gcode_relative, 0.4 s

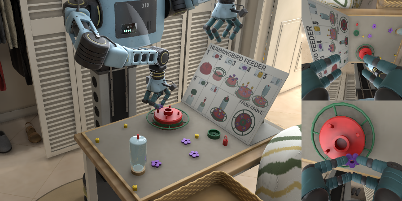R 285 -7 80, 0 0 -100, 30 -95 0, 15, tips 19 -15 109, 19 17 111, -19 6 104, -19 -6 105. L 446 157 378, 0 0 -100, 0 -100 0, 45, tips 19 31 115, 19 -31 115, -19 -31 115, -19 31 115. Base. Camera 1225 -672 711, -73 50 -46, 55 83 1

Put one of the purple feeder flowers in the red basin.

T1 G91 G1 X-1.7 Y0.9 Z-1.6 A-0.3 B-0.2 C0.2 S0.3
T2 G91 G1 X0.0 Y0.0 Z0.0 A0.0 B0.0 C0.0 S45.6
